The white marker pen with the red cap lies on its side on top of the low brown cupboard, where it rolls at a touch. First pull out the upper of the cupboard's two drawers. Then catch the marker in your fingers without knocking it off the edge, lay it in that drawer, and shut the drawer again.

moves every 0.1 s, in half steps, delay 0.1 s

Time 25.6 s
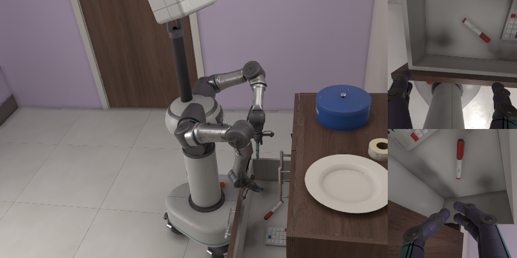C535 R522820582554576535427523564001t500493596i508506597m492505597e509733565 L530799623500600500478500402083t500550596i508451597m492451597e533728671

R399492461507520472500i500497499m500498499e444556416
R400508463509522474500t500509496i500492496m500492496e434578419
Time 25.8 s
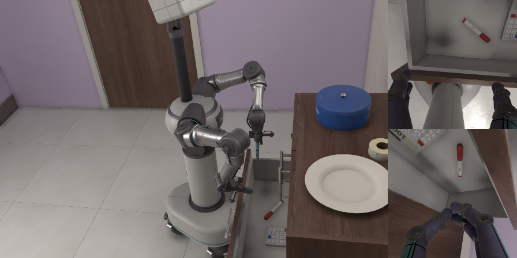C535 R508818576567567533436529571000t500496596i508503597m492502597e500739552 L530799623500600500478500402083t500550596i508451597m492451597e533728671

R400520463507522475500t500519487i500484491m500483490e421590428 Le500502500
R404532464501524477500t500521483i500482488m500481488e410594443
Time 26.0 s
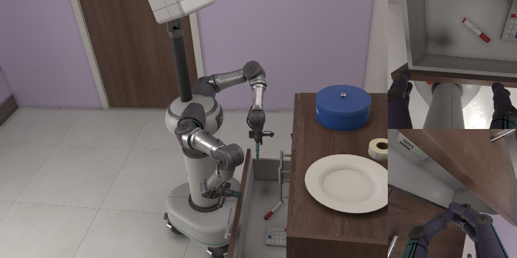C535 R497820572576559529445533577000t500499595i508500596m492500596e491749544 L530799623500600500478500402083t500550596i508451597m492451597e533728671

R425558470492526485500t500512492i500489494m500489494
R452580473483526493500t500499501i500500501m500501501
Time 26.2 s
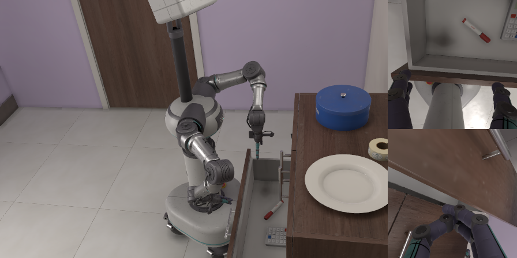C535 R490824569581555522453536581000t500506590i508493592m492492592e486754541 L530799623500600500478500402083t500550596i508451597m492451597e533729671

R492576475483524499500t500493505i500506504m500506504
R525558477487518501500t500493505i500506504m500507504
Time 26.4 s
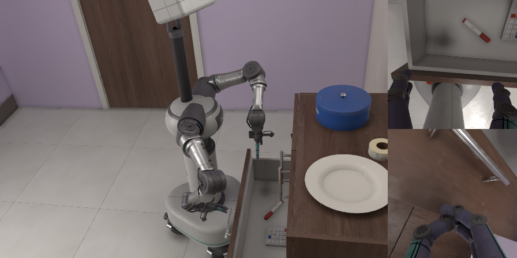C535 R487833566583554510462543582000t500505591i508494593m492494593e479764539 L530799623500600500478500402083t500550596i508451597m492451597e533729671

R546532483493508501500i500506503m500507503
R558510487t500494504
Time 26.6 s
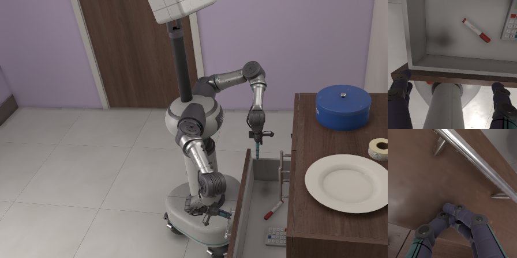C535 R492839563584555503467546582000t500504592i508497595m492496595e479769541 L530799623500600500478500402083t500550596i508451597m492451597e533729671

R559500488
R569500487t500498502i500498500m500496501e520478501
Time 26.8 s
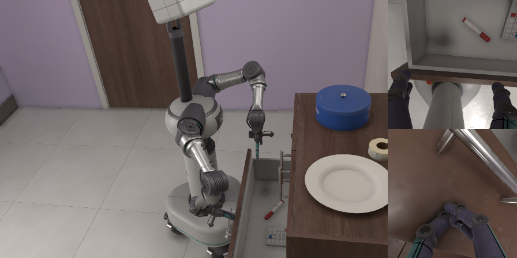C535 R495839562583555503466546582000t500505592i508497595m492499594e480768541 L529799623500600500478500402083t500550596i508451597m492451597e533729671

R585500484 L500500500
R600498481m500496502 L500500500
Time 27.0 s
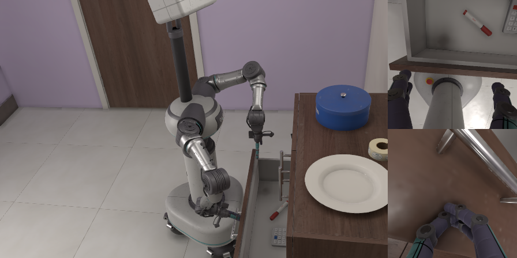C535 R502839561583555503466546582000t500505592i508496595m492498594e482766541 L529799623500600500478500402083t500550596i508451597m492451597e533729671

R606498478
R606498478
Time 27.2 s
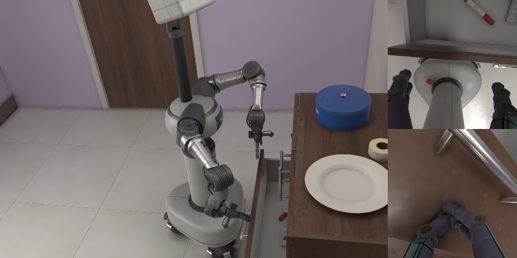C535 R515839558583555503466546582000t500505593i508496595m492496595e488762543 L530799623500600500478500402083t500550596i508451597m492451597e533729671

R603500478
R605500480t500498501e531492520
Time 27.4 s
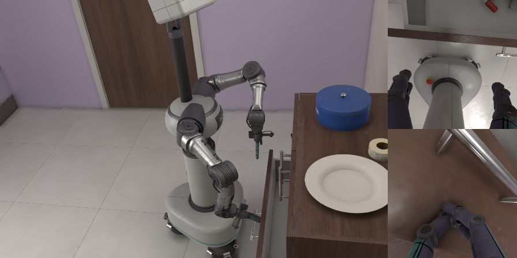C535 R525839556583555503466546582000t500505593i508496595m492496595e492760545 L529799623500600500478500402083t500550596i508451597m492451597e533729671

R602498479e530496522
R598498481e530504525
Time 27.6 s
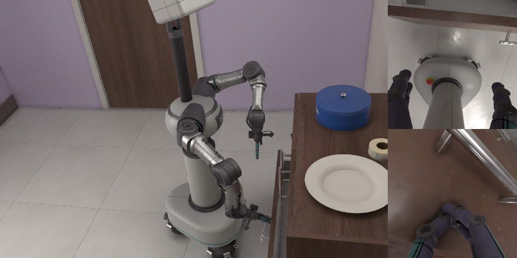C535 R533839554583555503466546582000t500505593i508496595m492496595e493760546 L529799623500600500478500402083t500550596i508451597m492451597e533729671

R582498484e521506521
R566498487
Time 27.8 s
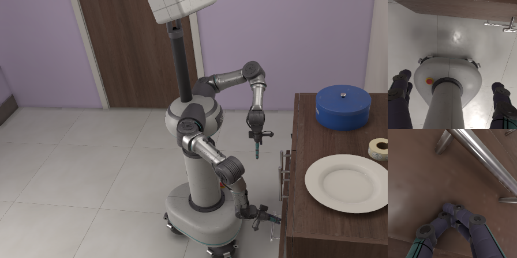C535 R542839552583555503466546582000t500505593i508496595m492496595e496760549 L529799623500600500478500402083t500550596i508451597m492451597e533729671

R553498491m500499500
R546498492
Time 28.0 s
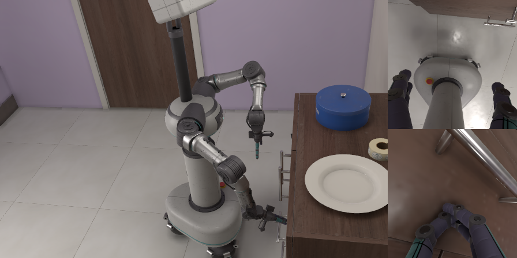C535 R547839551583555503466546582000t500505593i508496595m492496595e497761550 L529799623500600500478500402083t500550596i508451597m492451597e533728671

R530498495
hold
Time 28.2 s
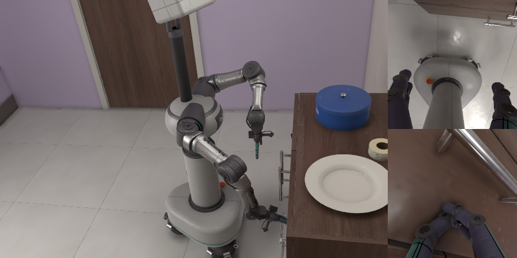C535 R549839550583556503466546582000t500505593i508496595m492498594e498762551 L529799623500600500478500402083t500550596i508451597m492451597e533728671

Rt500497501m500497502
Ri500499500
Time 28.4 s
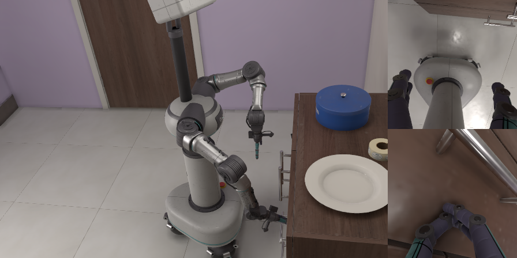C535 R549839550583556503466546582000t500505592i508496595m492498594e498762551 L529799623500600500478500402083t500550596i508451597m492451597e533728671

hold
R520498498t500498501
R504494502t500494502i500505502m500503504
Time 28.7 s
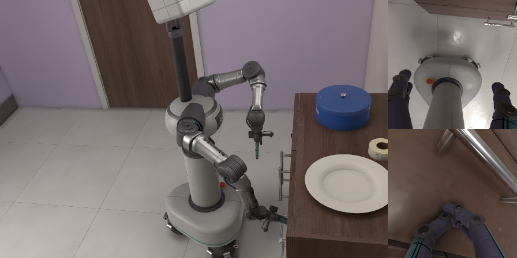C535 R549839550583555503466546582000t500505592i508495596m492498594e498762551 L529799623500600500478500402083t500550596i508451597m492451597e533728671

R480488507t500481504i500518503m500516505
R449478515t500472503i500526502m500525502
